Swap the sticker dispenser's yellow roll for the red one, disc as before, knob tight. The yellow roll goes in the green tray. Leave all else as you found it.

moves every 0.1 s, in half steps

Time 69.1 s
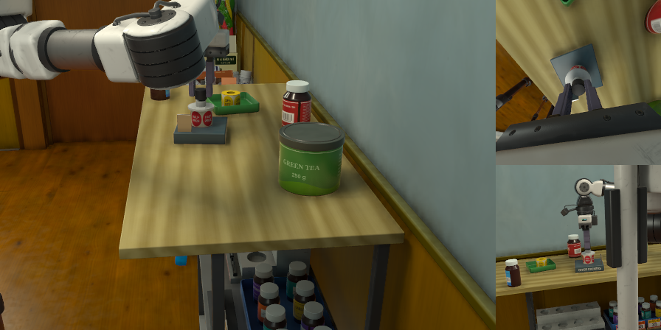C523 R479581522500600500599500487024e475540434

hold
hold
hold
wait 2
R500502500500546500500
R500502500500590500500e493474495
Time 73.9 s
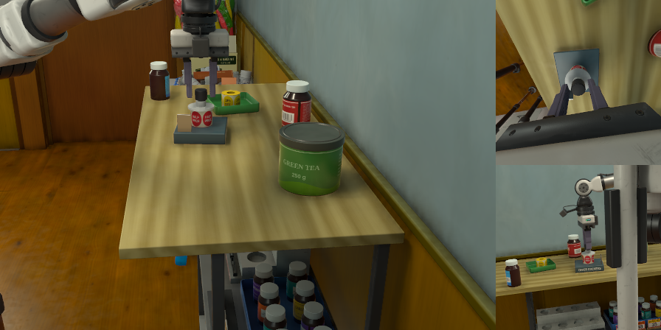C523 R479581521501600500599500513036e467514433

hold
R500502500500482500500
R500502500500440500500
R500502502500408500500
R500502500500396500500e514540498
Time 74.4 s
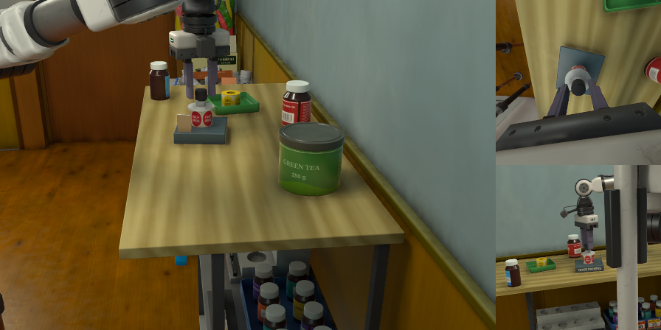C523 R479582522500600500586500550036e469520432

R500502500500394500500
R500500500500394500500e512536500
R500500500500394500500
R500500500500392500500
R500500500500392500500e511534502
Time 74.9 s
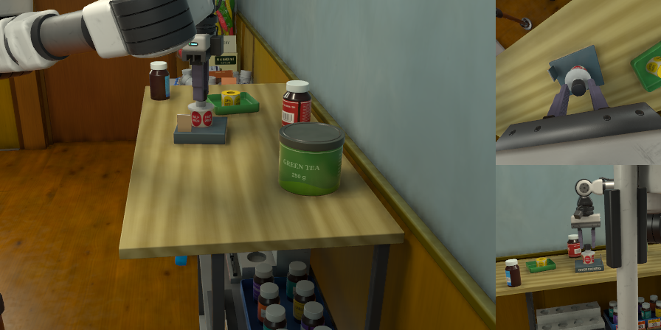C523 R479582522500600500504500600036e473531432

R500500500500394500500
R500500500500394498500e509530505
R500502500500394498500
R500500500500394500500e505520503
R500500500500394500500e498490500
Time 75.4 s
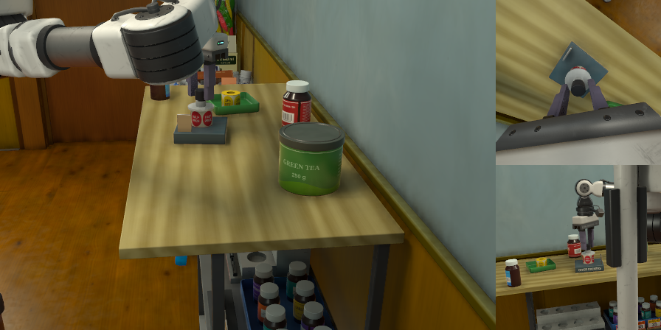C523 R479582522500600500418500557036e475539433

R500500500500394500500e498488502
R500500500500394500500
R500500500500392500500e500498500
R500500500500392498500e498488498
R500498500500394498500
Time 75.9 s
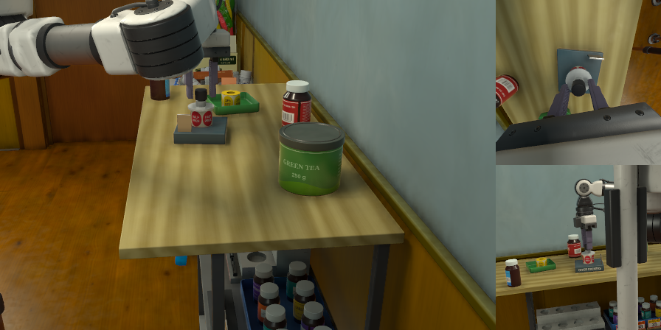C523 R479581522500600500408500461036e475537433

R500500500500394500500e497494496
R500500500500394500500e497490496
R500498500500394500500e502508498
R500500500500392500500e500502500
R500502500500392500500e498490500
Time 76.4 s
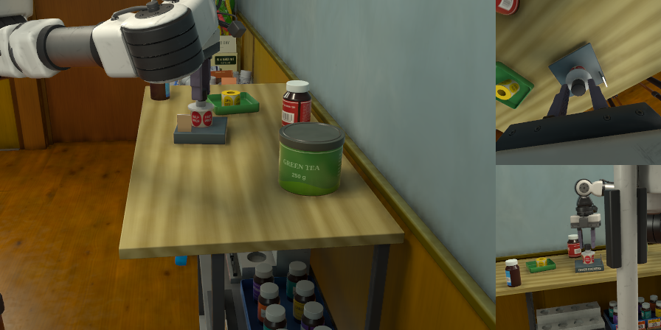C523 R479581522500600500483500401036e475538433

R500500500500394500500
R500500500502394500500e500504500
R500500500502394500500e495488497
R500498500500394500500
R500500500500394500500e504520501
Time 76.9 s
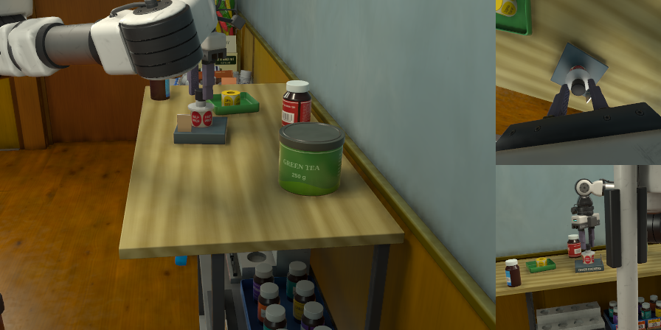C523 R479581522500600500574500433036e475538433

R500502500500394500500
R500500500500410500500
R500500500500450500500
hold
hold
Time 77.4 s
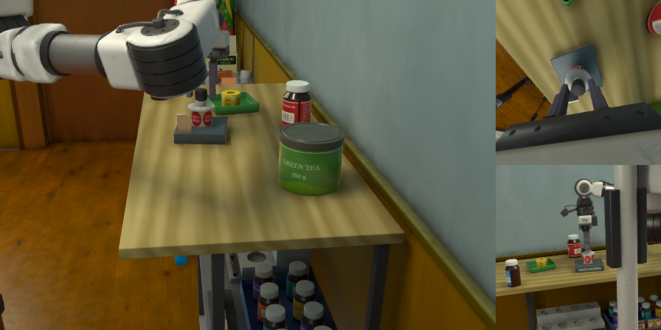C523 R479581522500600500599500488036e476543434

R500500500500500500464
hold
hold
hold
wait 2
R500500500500504500500
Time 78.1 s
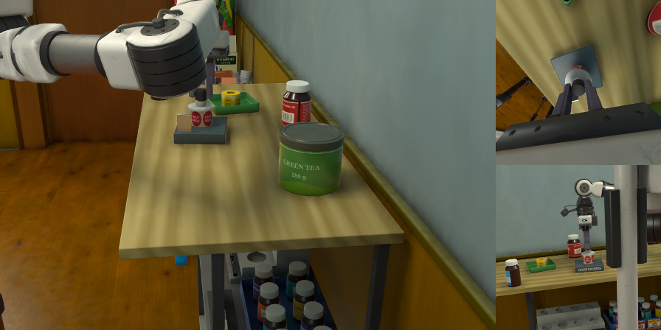C523 R479581522500600500599500488024e476543434

R500500500500536500500e497486496
R500500500500578500500e493470493
R500500500500600500500
R500500500500606500500e493472495
R500500500500608500500
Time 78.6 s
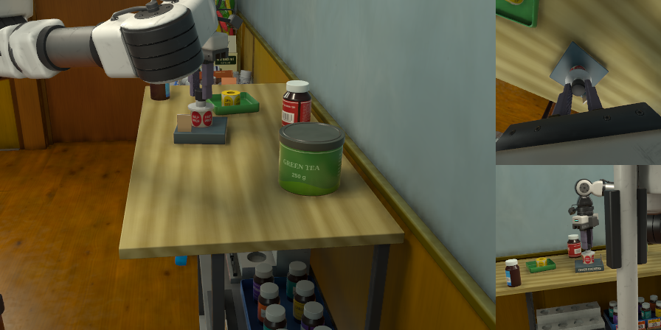C523 R479581522500600500570500428024e474537433

R500500500500606500500e491466495
R500500500500606500500
R500500500500606500500e489464498
R500500500500606502500
R500500500500608502500e488460500
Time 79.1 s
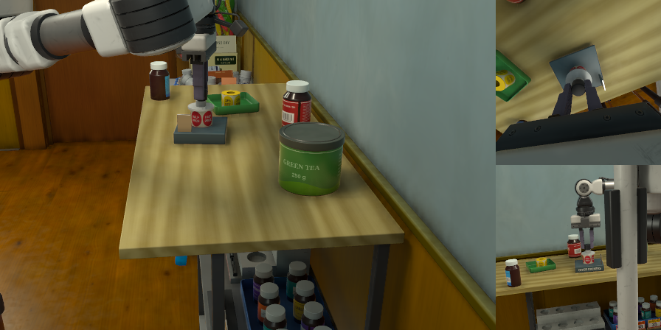C523 R479582522500600500477500403024e472528432

R502500500500608500500
R502500500500606500500e486458500
R502500500500606500500
R500500500500606500500e498494500
R500500500500606502500
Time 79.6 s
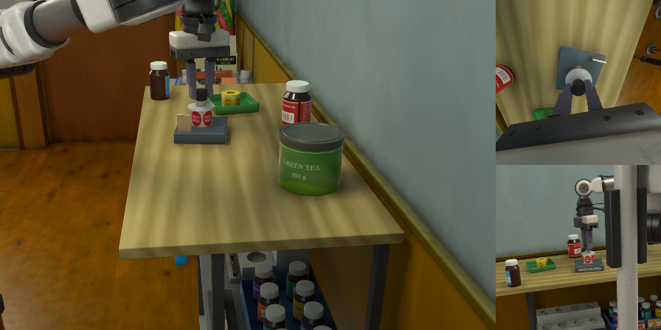C523 R479582522501600500405501467024e469520432

R500500500500606502500e502504500
R500500500500608502500e500502500
R500500500500608502500e500500500
R500500500500606502500e502506500
R500500500500606502500
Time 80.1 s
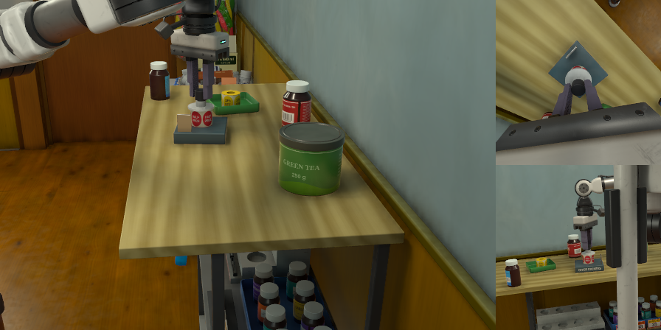C523 R479582522501600500422501562024e469520432

R500500500500606502500e502506500
R500500500500606502500
R500500500500606502500e502506498
R500500500502608502500e500504498
R500500500502608502500e500504498
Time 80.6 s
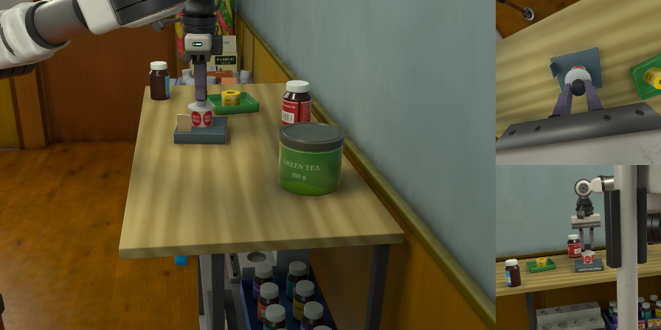C523 R479582522500600499510500599024e469520432

R500500500502606500500e500504498
R500500500502606500500
R500500500502606500500e494488499
R500500500500606500500e500500498
R500500500500604500500
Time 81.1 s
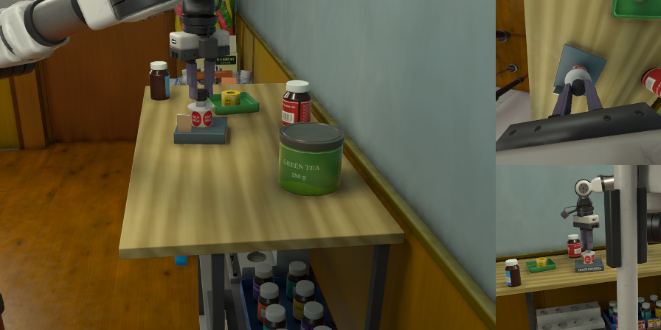C523 R479582522500600500589500545024e469519432

R500500500502572500500
hold
R500500500500504500500
R500500500500500500500
R500500500500500500512
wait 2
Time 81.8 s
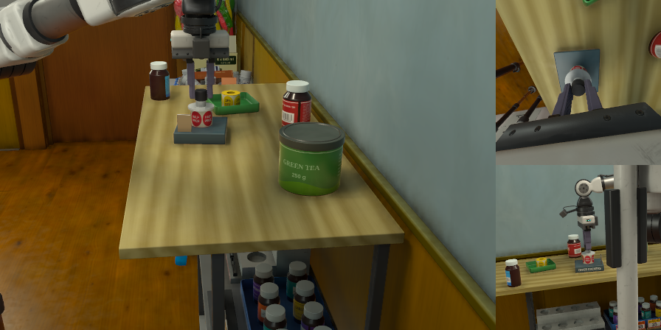C523 R479582522500600500599500515024e468517432

hold
hold
hold
R500500500500498500500
R500500500500464500500
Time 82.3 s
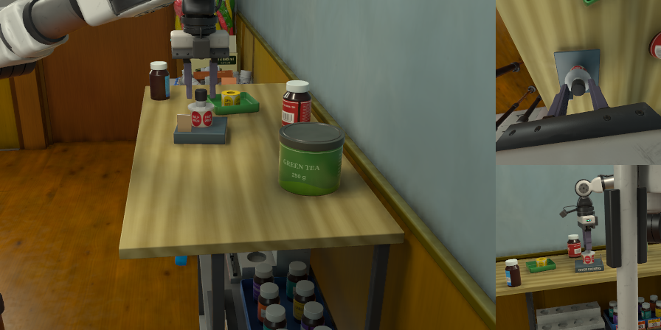C523 R479582522500600500598500518036e468517432

R500500500500422500500
R500500500500400500500e514538498
R500500500500394500500
R500500500500392500500e512536500
R500500500500394500500
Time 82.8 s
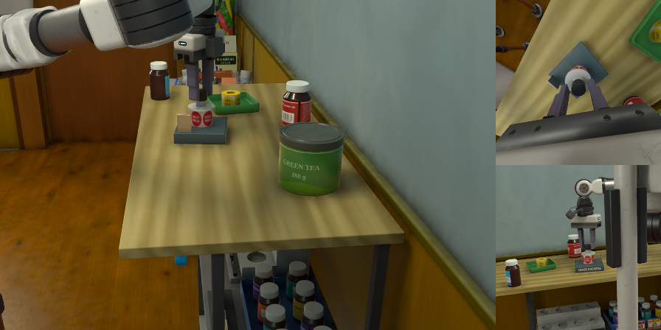C523 R479582522500600500542500591036e472527432

R500500500500394500500
R500500500500394500500e509530503
R500502500500394500500
R500500500500392500500
R500500500500392500500e509532507
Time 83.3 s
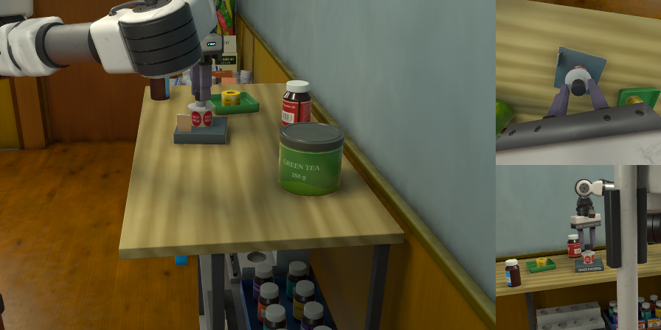C523 R479582522500600500446500584036e474536433

R500500500500394500500e507524503
R500500500502394500500e498494500
R500500500502394500500e496488499
R500500500500394498500
R500500500500394498500e498490498
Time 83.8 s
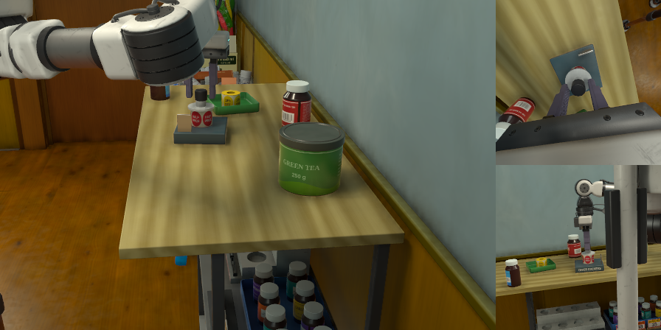C523 R479582522500600500400500500036e475539433

R500500500500394500500e498488498
R500500500500392500500
R500502500500392500500e500500500
R500500500500394500500e497488496
R500498500500394500500e502506500
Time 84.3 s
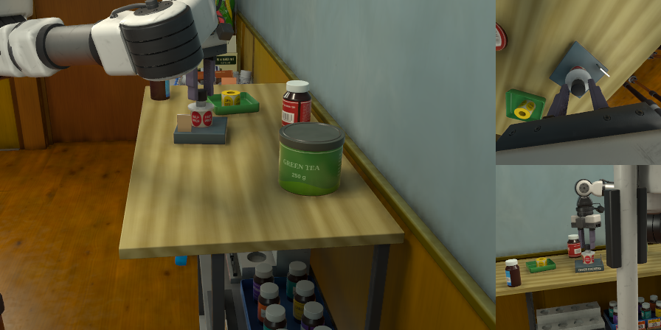C523 R479581522500600500446500416036e475537433

R500500500502394500500e500506500
R500500500502394500500e495488497
R500500500500394498500
R500500500500392498500e502506502
R500500500500392500500e498488498
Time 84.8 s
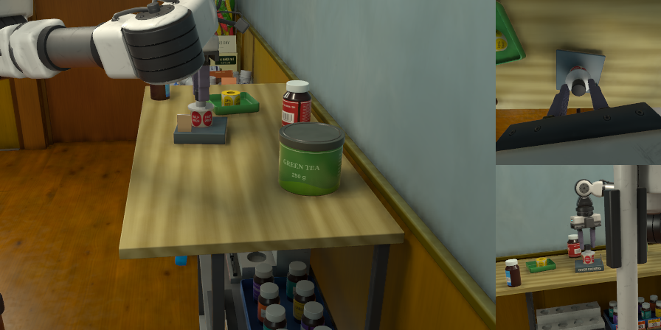C523 R479582522500600500543500410036e475538433

R500500500500394500500e500498498
R500500500500394500500
R500500500500394500500e507530503
R500500500502396500500e503522504
R500502500500430500500
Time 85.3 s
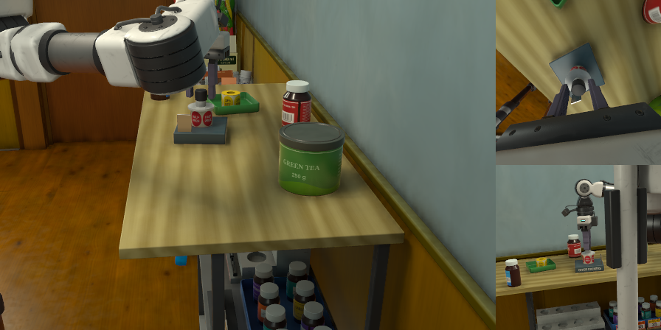C523 R479582522500600500599500483036e475542433

R500500500500472500500
hold
R500500500
R500502500500500500464
hold
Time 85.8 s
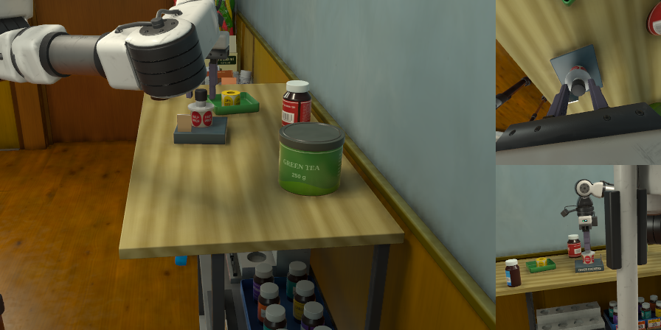C523 R479582522500600500599500489036e476543434

hold
hold
hold
hold
R500500500500504500500
R500500500500536500500
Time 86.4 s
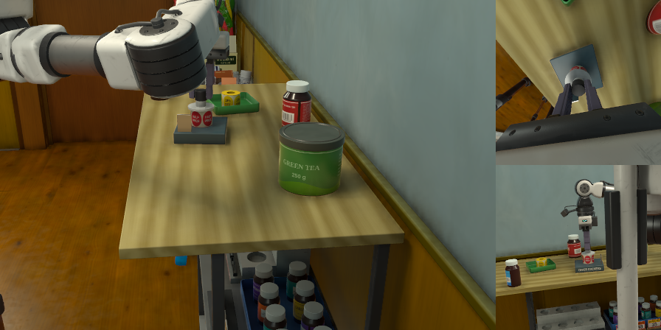C523 R479582522500600500599500484024e476543434

R500500500500576500500e497482496
R500500500500596500500e495472497
R500500500500602502500
R500500500500602502500e491468497
R500500500500602502500
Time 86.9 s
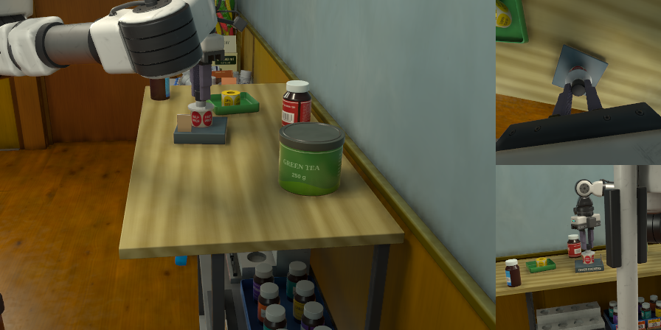C523 R479582522501600500549500413024e474536432

R500500500500604502500e491468497
R500500500500604502500
R500500500500602500500e491468497
R500500500500602502500
R500500500500602502500e489466498
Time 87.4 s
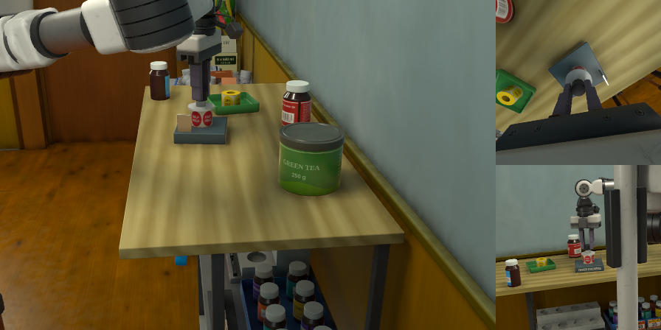C523 R479582522500600500456500410024e472528432

R502500500500602500500
R502498500500602500500e486460500
R502498500500604500500
R500500500500604500500e498494500
R500498500500602502500
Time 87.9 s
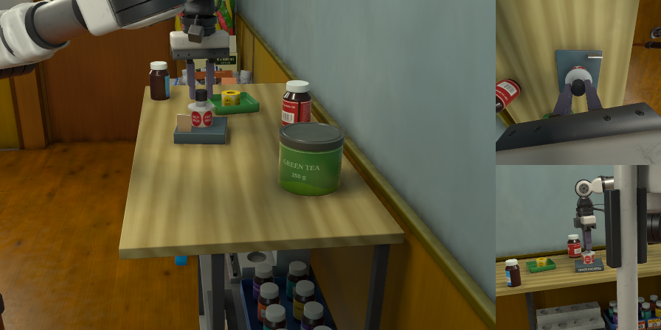C523 R479582522500600500401500486024e469520432

R500500500500602502500e502506500
R500500500500602502500e500502500
R500500500500602502500
R500500500500602502500e502504500
R500500500500586502500
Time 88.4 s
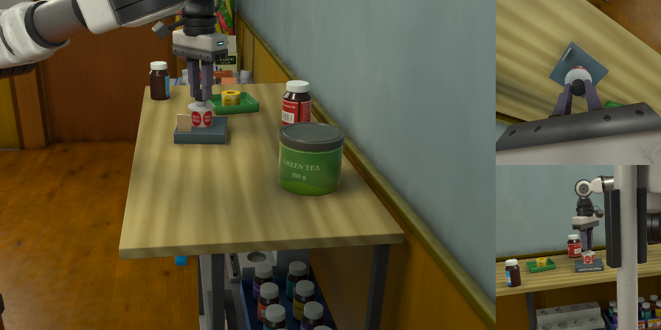C523 R479582522501600500431501572024e469520432

R500498500500566502500
R500498500500554502500e498496498
R500498500500552502500e506518497
R500498500500552502500
R500498500500552502500
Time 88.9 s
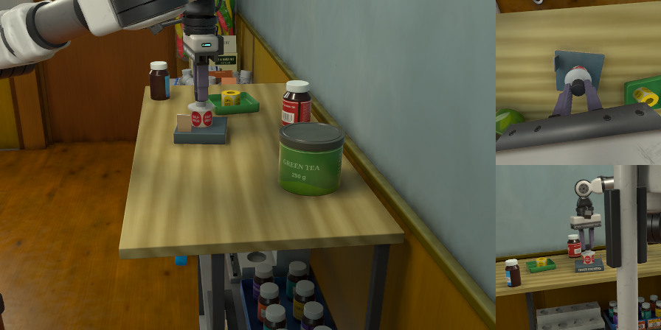C523 R479582522500600500475500597024e470521432

R500498500500552500500
R500498500500552500500e500502498
R500498500500552500500e508524497
R500498500500550500500
R500498500502550500500
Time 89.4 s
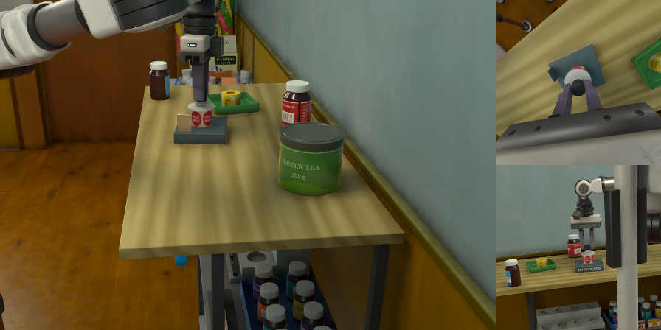C523 R479582522500600500524500597024e470521432

R500498500502552500500
R500498500500552500500
R500498500500552500500e502506498
R500498500500552500500
R500498500500552500500
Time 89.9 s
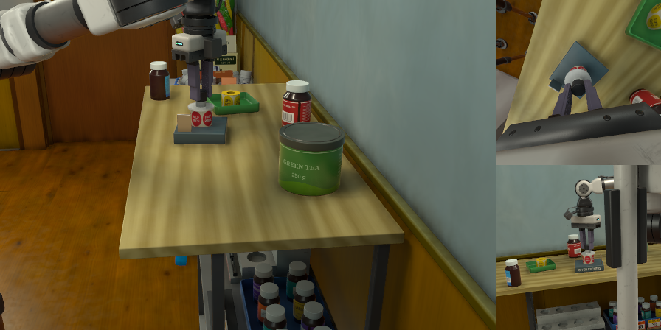C523 R479582522500600500566500575024e469520432

R500498500500554500500
R500498500500552500500
R500500500500484500500
hold
hold
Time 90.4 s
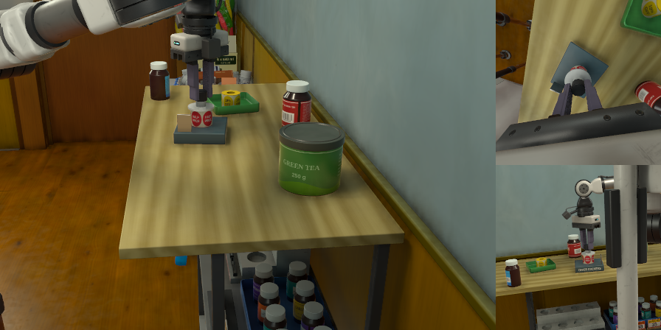C523 R479582522500600500573500569024e469520432

hold
hold
R500500500500498500530
hold
hold
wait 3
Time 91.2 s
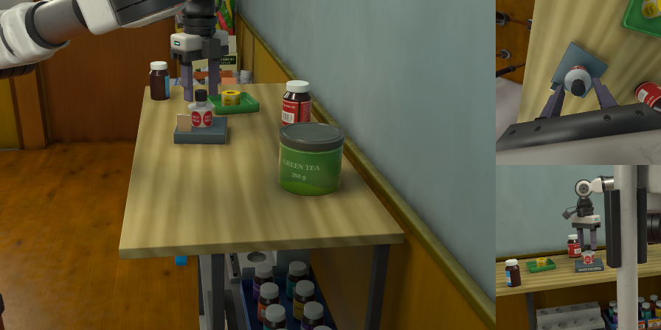C523 R479582522500600500572500569054e469520432

hold
hold
R500492500
R500470500e492480501
R496446499e492482499
R489424494e497502496
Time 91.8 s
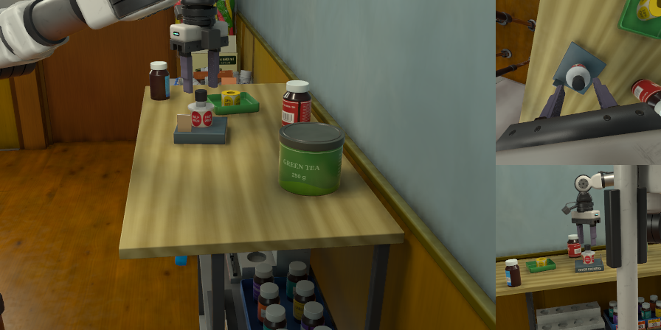C523 R478576521500600500572500569054e468517432

R475416486e492498489
R456424477e479480481
R445442473e472476476
R451462476e474482476
R464480482
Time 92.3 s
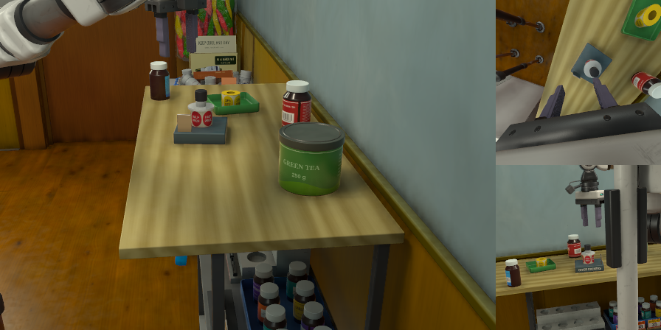C523 R467558516501600500572499569054e463514427

R482492491
hold
hold
hold
hold
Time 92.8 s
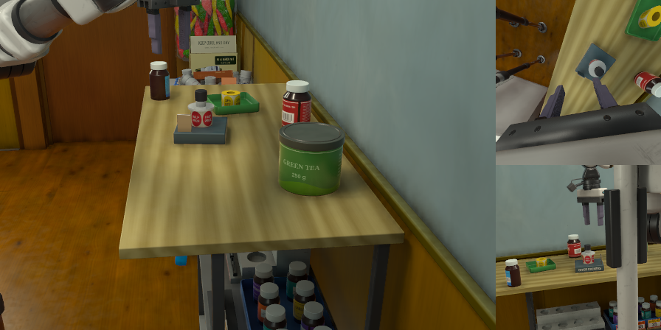C523 R465557515500600500572500569054e462514426

hold
hold
hold
hold
hold
